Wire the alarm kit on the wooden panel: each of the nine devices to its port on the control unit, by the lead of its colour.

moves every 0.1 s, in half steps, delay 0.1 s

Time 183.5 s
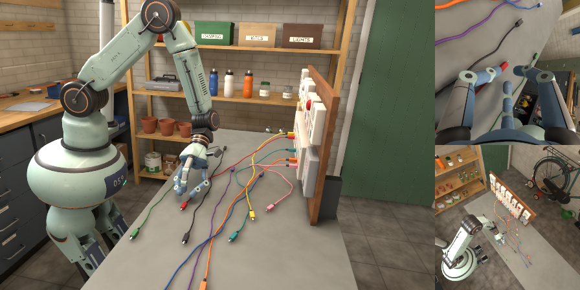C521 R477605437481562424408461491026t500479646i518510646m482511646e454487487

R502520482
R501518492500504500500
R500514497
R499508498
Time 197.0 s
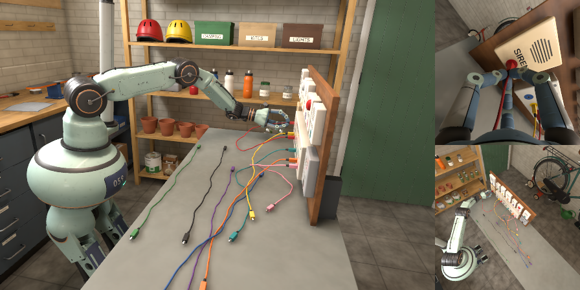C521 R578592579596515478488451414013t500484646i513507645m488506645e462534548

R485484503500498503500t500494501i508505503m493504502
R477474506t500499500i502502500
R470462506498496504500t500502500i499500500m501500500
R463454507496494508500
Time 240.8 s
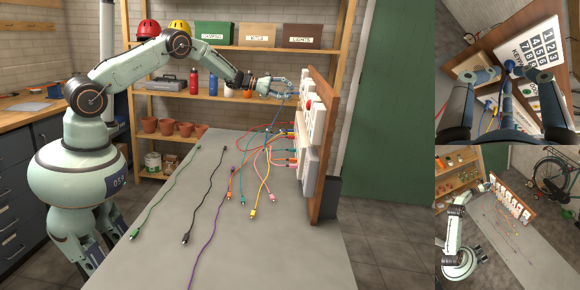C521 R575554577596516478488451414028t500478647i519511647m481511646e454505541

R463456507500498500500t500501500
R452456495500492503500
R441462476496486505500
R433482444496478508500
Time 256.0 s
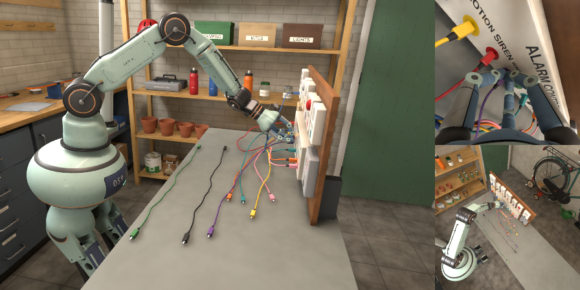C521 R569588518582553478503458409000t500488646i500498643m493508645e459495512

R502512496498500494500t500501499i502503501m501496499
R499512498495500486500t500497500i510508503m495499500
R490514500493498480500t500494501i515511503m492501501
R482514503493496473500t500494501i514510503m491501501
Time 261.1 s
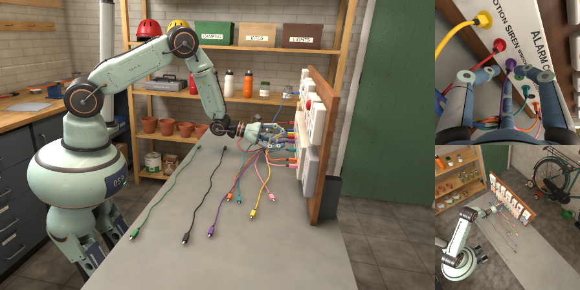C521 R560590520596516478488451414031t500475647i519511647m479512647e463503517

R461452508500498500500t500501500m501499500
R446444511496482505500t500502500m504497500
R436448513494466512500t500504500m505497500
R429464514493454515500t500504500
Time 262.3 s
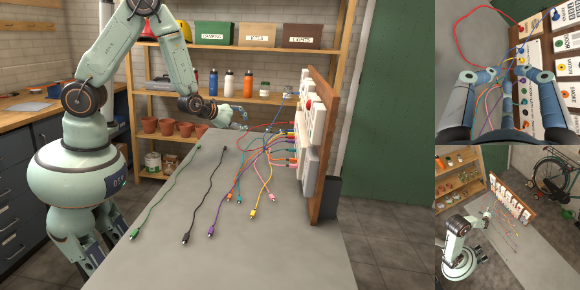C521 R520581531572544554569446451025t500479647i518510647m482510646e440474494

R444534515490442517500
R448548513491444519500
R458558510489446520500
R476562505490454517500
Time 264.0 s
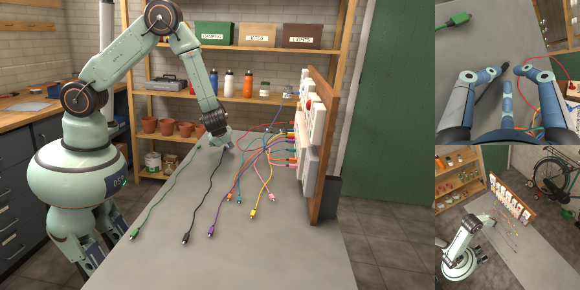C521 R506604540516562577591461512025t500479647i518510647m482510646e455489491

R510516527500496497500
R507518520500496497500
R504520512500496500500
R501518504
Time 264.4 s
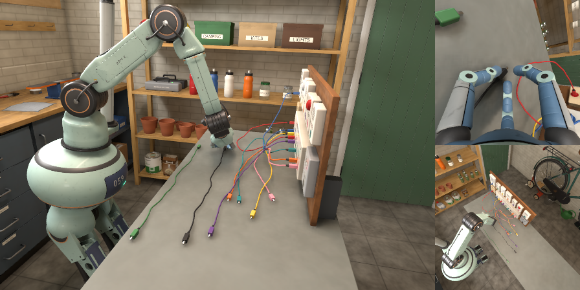C521 R507608544514562578591460515025t500479647i518510647m482510646e459492493

R500514503
R500508500
hold
hold
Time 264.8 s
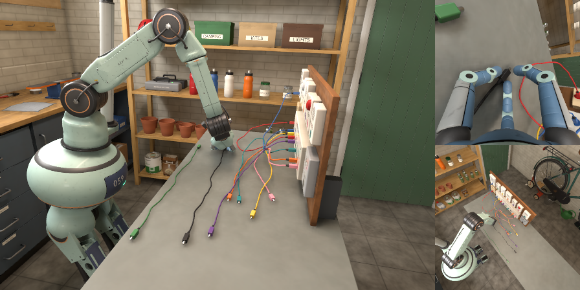C521 R507609544514561578591461515025t500480646i518510647m482511646e460494494

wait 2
Rt500504500i496498500m504498500
R503504500
Rt500504500i496498500m504498500
R502504499t500504500i495498500m504497500
R502504499t500504500i496498500
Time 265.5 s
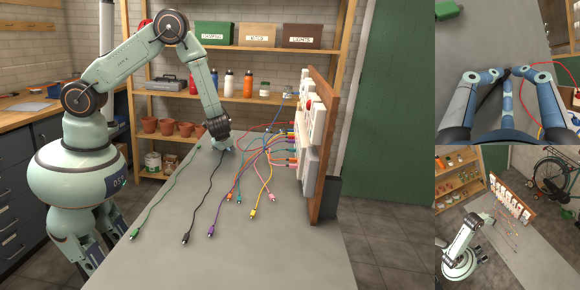C521 R507610544514562578591461515016t500485646i515508647m486509646e460494494

R500504500t500499501i496497500m501498500
Ri495497500m499499500
hold
Ri495497500
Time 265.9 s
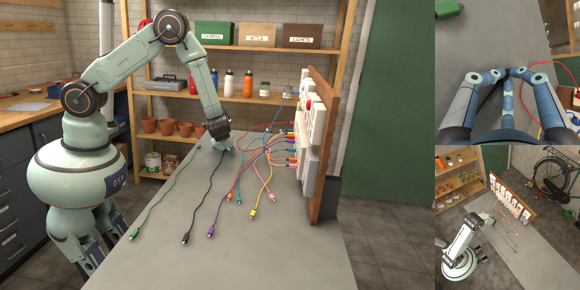C521 R507610544514562578591460515010t500487646i510505647m487509647e460494494

Ri495497500
Rt500500501i498499499m501498499
Rt500503498i496498496m505495497
Rt500506497i492496494m509493495
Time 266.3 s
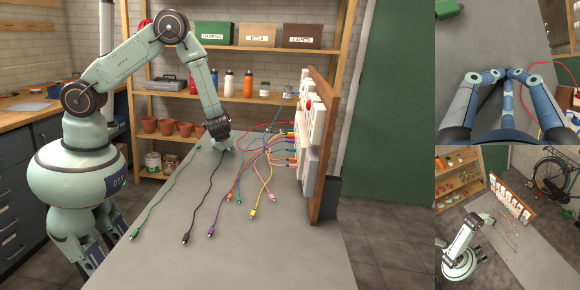C521 R507610544514562578591460515007t500487646i506503647m487509647e460494494

Rt500508496i491495494m511492494
Ri493496496
hold
hold
R500488500
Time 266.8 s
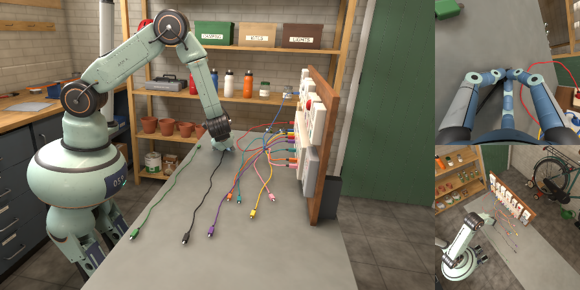C521 R507610544514561578591460515005t500488646i505503645m489508646e460494494

R502470499500502500500
R502454499500510500500t500505498i498499499m506494496
R503444493500520500500
R509436479500532500500i499500500
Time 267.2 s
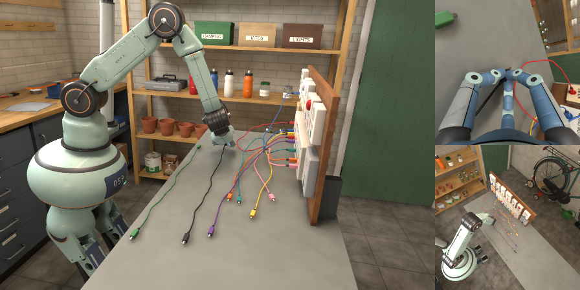C521 R508601544520561576591460508004t500488646i504502645m489508646e454487494

R518438460500538500500m506493496
R525448445500544500500
R529460440500546500500
R529468438500548500500
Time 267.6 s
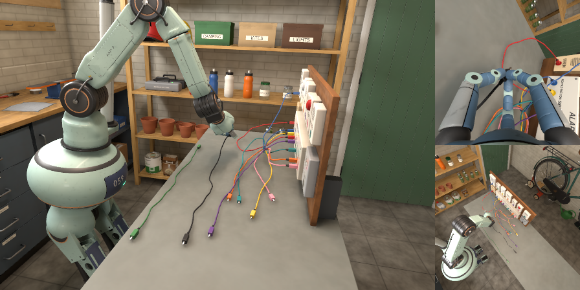C521 R514589532543561566589461478005t500488646i504502645m489508646e443477491

R530474439500548500500
R530478439497548500500
R530482439497548500500t500507497i498499499m507492496
R532484441500548500500t500508496i497498498m508491495
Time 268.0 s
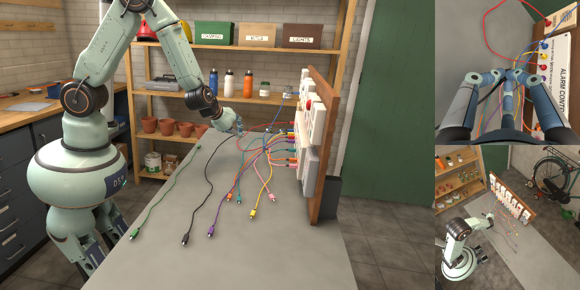C521 R521584518564561547576460448005t500488646i504502645m488508646e436472491

R532488441500548500500i496497498m509491494
R534488441497548500500
R536490443497546500500i497498498
R538492446500544500500t500508495
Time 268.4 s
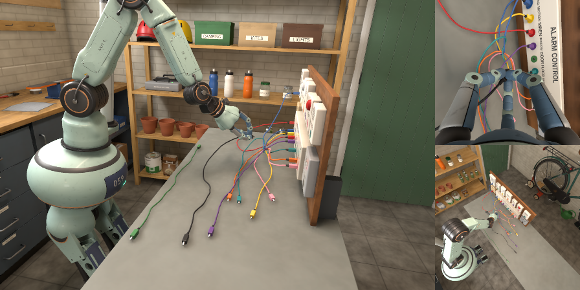C521 R528582505576562522553461425004t500488646i504502645m488508646e434471492

R541496447500542500500
R541500451497538500500
R542504456497536500500
R547510462499532498500i498499499m509490494
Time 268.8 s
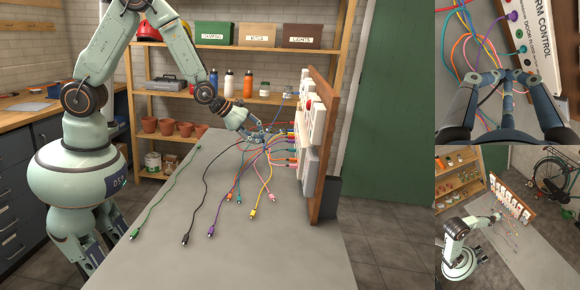C521 R537581493579562499529461413004t500488645i504502645m489508646e437473493

R550516467499532498500
R549522475498528501500
R546526485498522501500
R536524492499512498500
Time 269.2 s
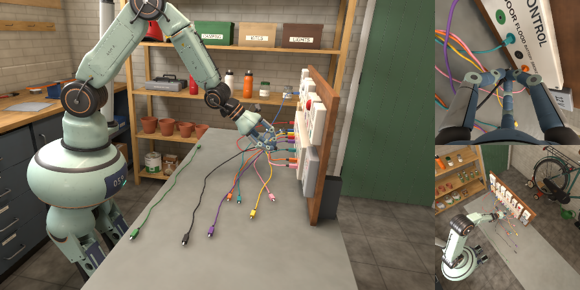C521 R548586487576562483512461409004t500488645i504502645m488508646e446479495

R527518493t500506497i500501500m506492495
R514508495
hold
Ri500499500
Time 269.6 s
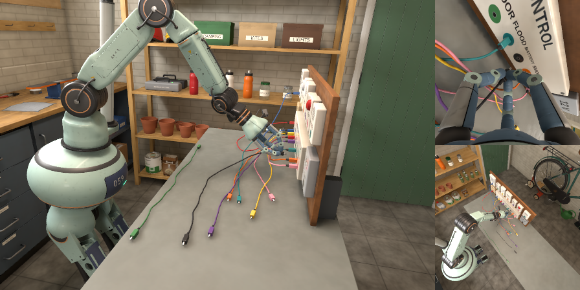C521 R551588486577562481510460409005t500488645i504502645m488508646e449482495

hold
hold
R510500497
R519502496500500497500
R524502495499500496500
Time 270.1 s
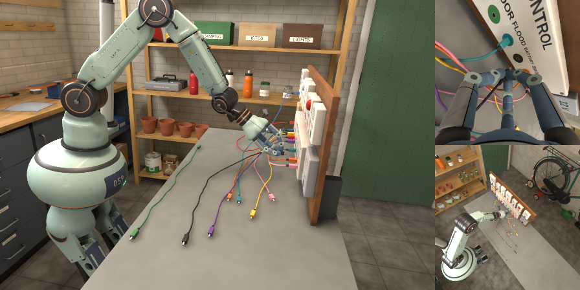C521 R553588486577561481510460409005t500488645i504502645m488508646e450483495

R525502494498500494500
R524500495
R519500496500500497500
R513500498
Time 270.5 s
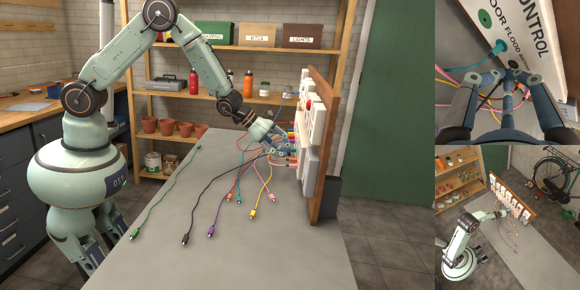C521 R558588485579559481508460409005t500488645i504502645m488508646e453486494

R510500497499500498500
R509500499
R509500499
Rt500507497i499500500m508492495
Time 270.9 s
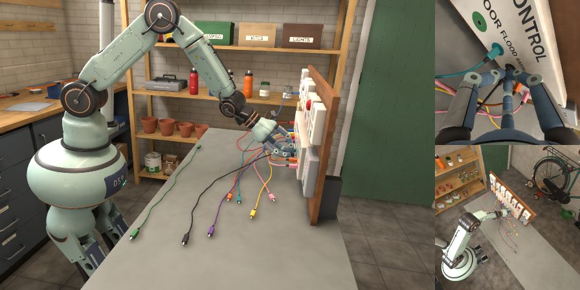C521 R560588485579558481508459409005t500487645i504502645m488507646e454487494

Rt499508496i498499499m509491494
Rt499509496i497499499m510491494
hold
Rt499511495i496498498m512490493
R508504497t499512494i495497497m514489492
R511506495t499512494m514489491
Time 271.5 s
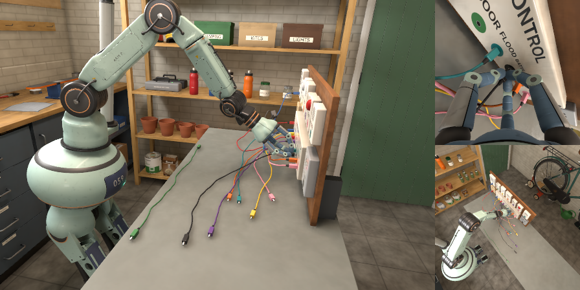C521 R560588485579558481508459409004t500488645i504502645m488507646e454487494

R514506495t499512494i494496497
R515508497t499512494
R514508495
hold
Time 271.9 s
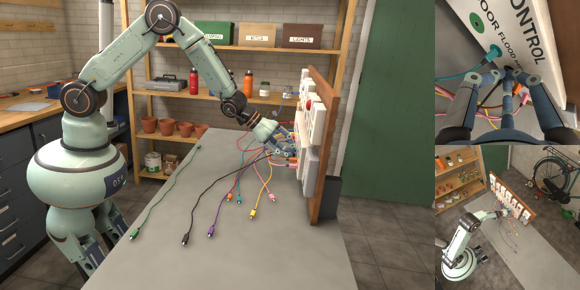C521 R561588484580558481508459409004t500488645i504501645m488507646e455488494

hold
hold
R510508497t499514492i493496495m516488489
R512508496t499515491i491495494m517487488
R515508497t499516491m518487488
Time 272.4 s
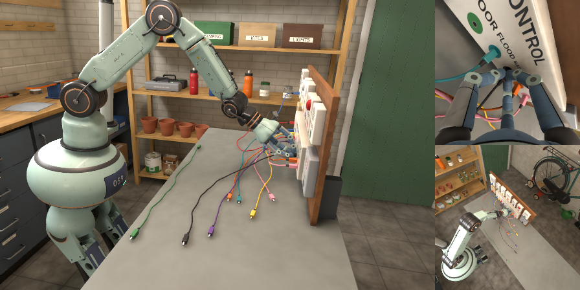C521 R562589484580557481508459409004t500488645i504501644m488507645e455488494

R515506497t499515492
Rt500513494i486493490m518490489
R515508497
hold
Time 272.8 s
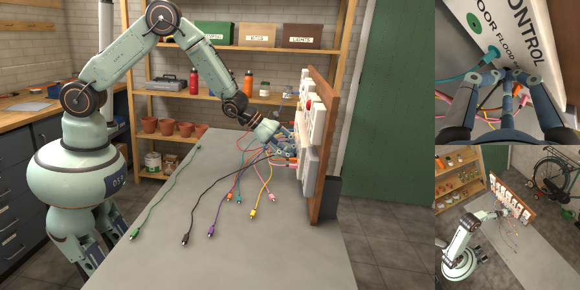C521 R562588484580557481508459409002t500488645i502501643m489508645e455488494

Ri490494493m517488489
Rt500510495i492496495m513490492
R506510498t500503499i497498499m504496498
R504510499t500499500i501501500m499500500
R502510499t500497500i503502500m497501500
R500508500t500495500i505503500m496502500
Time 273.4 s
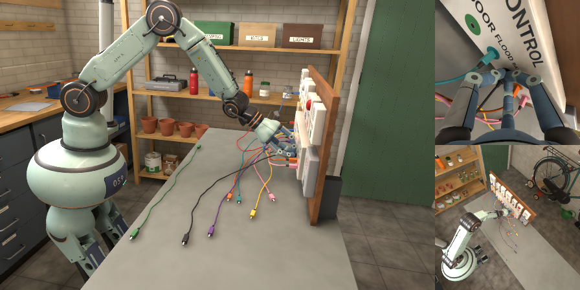C521 R563588484580557481508459409004t500487646i502501642m488509646e455488494

R496504501t500492500i513508502m493502500
R490496503t500493501i516509504m493502501
R481484504t500497501i512507504m497500501
R477474506i509505504
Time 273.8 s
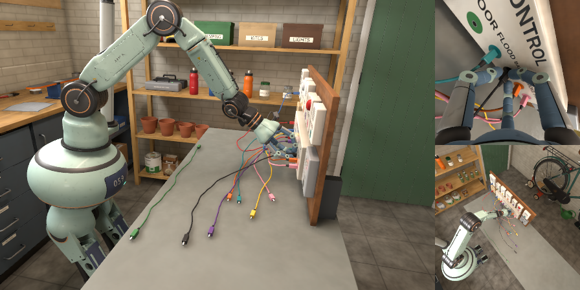C521 R561588484579558481508459409023t500479646i514508644m482511646e454487494

R473466507i502501501
R464458508
R453452514501492502500i499499500
R442452519501482502500
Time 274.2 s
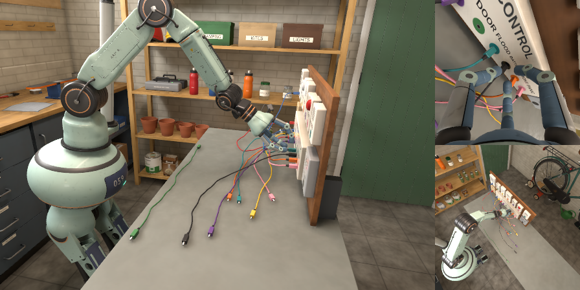C521 R554580486580558482508459409025t500480647i519511646m482510647e445478494

R437466525498474501500i499500500
R437482532498470501500
R439494538501468502500
R437500540501464502500
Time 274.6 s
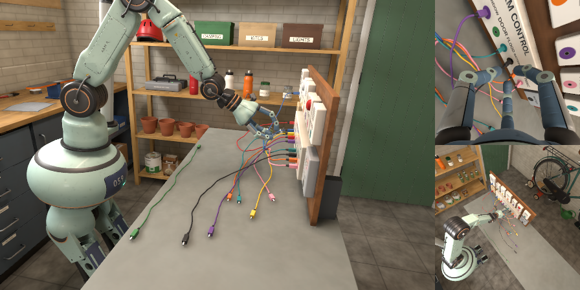C521 R540574493581558497527459413025t500480647i518510647m482510647e433470493

R437504540500460503500
R435508543500458503500
R430510547500452503500
R427514552501448502500
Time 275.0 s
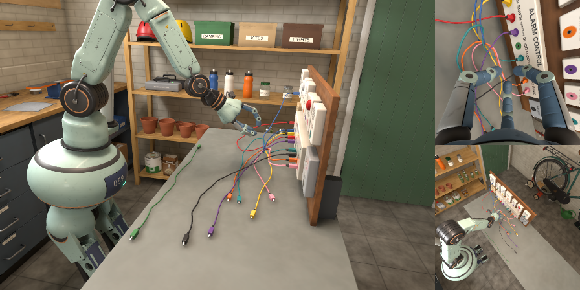C521 R526575502578559521551458425025t500480647i518510647m482510647e427467491

R423516554501444502500
R423518554500442503500
R424520556500442503500
R424522556501442504500
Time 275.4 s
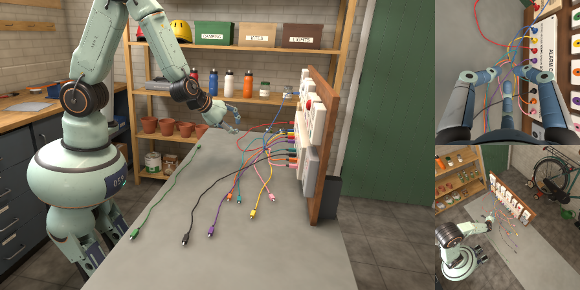C521 R509578515563560549577458453025t500480647i518510647m482510647e425466489

R426524555501442504500
R426530555501442502500
R426536558501444502500
R431542554500448503500
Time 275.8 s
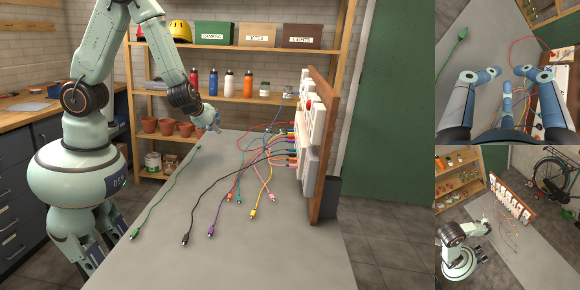C521 R491584527536561570591459489025t500480647i518510647m482510647e431469488

R440548547500454503500
R457554536501462502500
R475558520500470500500
R490554507500478500500
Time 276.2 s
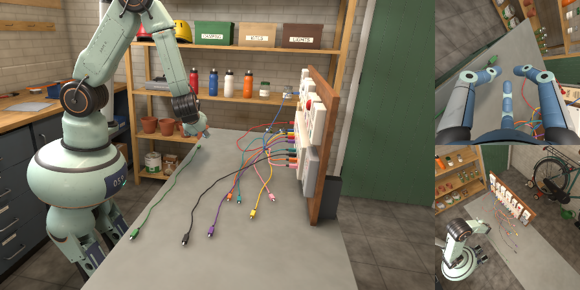C521 R479595537512562578590461518025t500480647i518510647m482510647e442476489

R498544501500488500500
R500530500
R500516500498498501500
hold
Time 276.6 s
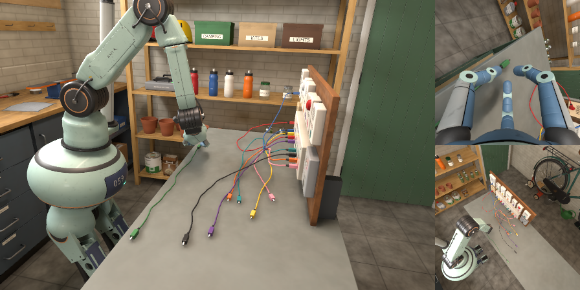C521 R478603537506562578588461525025t500480647i518510647m482510647e449482489

R500500500500500500500
hold
R500500500
hold
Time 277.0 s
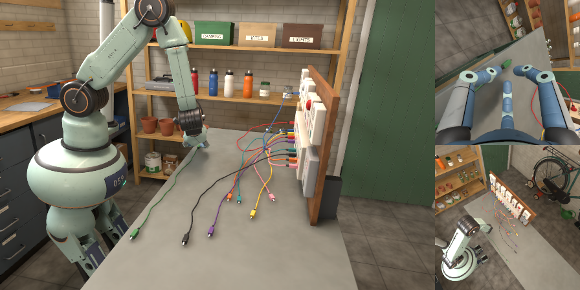C521 R478604537505562578588461526025t500480647i518510647m482510647e449482489

hold
R500502510
R501504519
R501506529
R501508533502498499500
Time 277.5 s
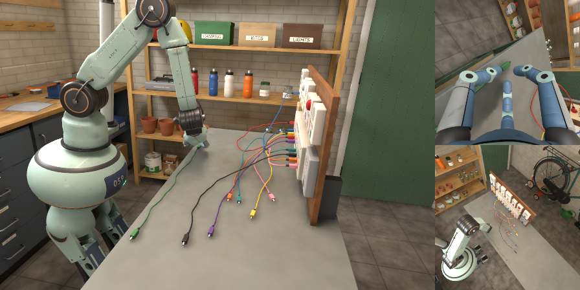C521 R478604541505562578588461526025t500480647i518510647m482510647e450483491

R501516529
R501522522501498502500
R501522512
R501516504
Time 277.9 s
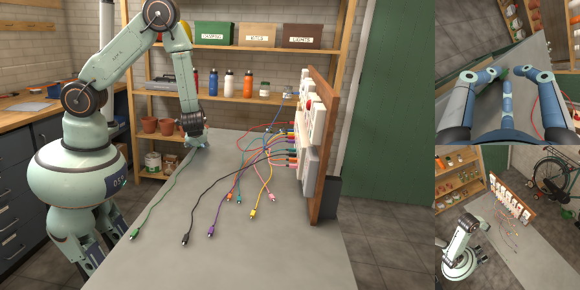C521 R478608546503562579588461527025t500480647i518510647m482510647e454486494

R500508500
hold
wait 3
R501502502t500505500i496497500m504497500
R501504502
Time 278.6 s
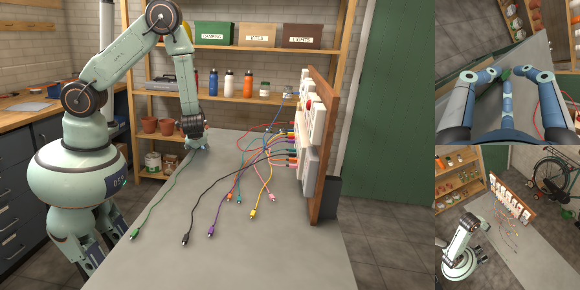C521 R479610546504562579588461527025t500480647i518510647m482510647e455487494

R501504502t500505500i496497500m504497500
R500504500t500505500i495498500m504497500
R500504500t500505500i495498500m504497500
R500506500t500499500i495498500m499500500
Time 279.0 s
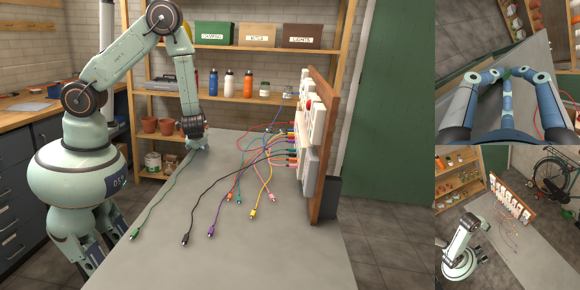C521 R479610546503562579588461527013t500487647i513507647m487508647e455488494

R501506502i495497500
R501506502i495497500
Ri495497500
Rt500499501i499499499m499498500
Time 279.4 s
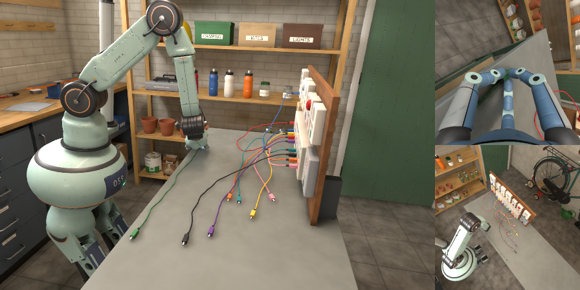C521 R479610546503561579588461527008t500487646i507505647m488510646e455488494

Rt500502500i496497497m504495498
Rt500505498i492495494m508493496
Rt500507497i491494494m510491494
Ri491495494
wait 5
R500490500
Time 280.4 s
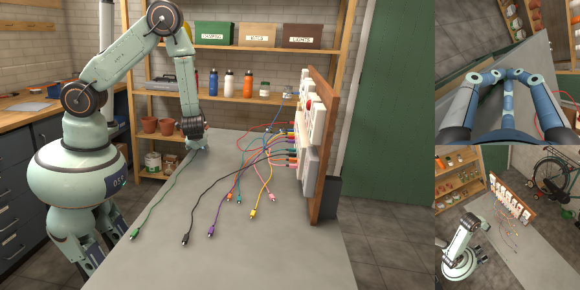C521 R479611546503561579588461527005t500488645i506503646m489509646e455488494

R502472499499502498500
R502452499500510500500t500506497i497499499m507493496
R506440498500520500500t500505497i500501500m506494496
R524436488500530500500
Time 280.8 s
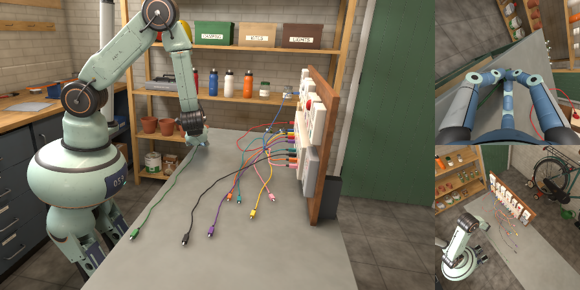C521 R479603546508562578589461522004t500488646i503502644m488509646e447480494

R541436476500536500500m506493496
R557446467500544500500i499500500
R565458464500548500500
R569468463500548500500
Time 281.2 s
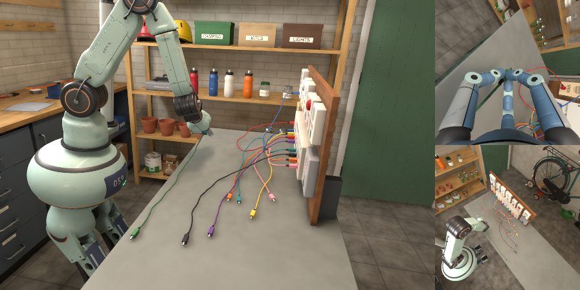C521 R489590540530562573592461495005t500488645i504502644m488508646e436472493

R571474462499548498500
R568480464499548498500t500507497m508492495
R568484464499550498500t500508496i498499499m509491494
R568486464497550500500i497499499
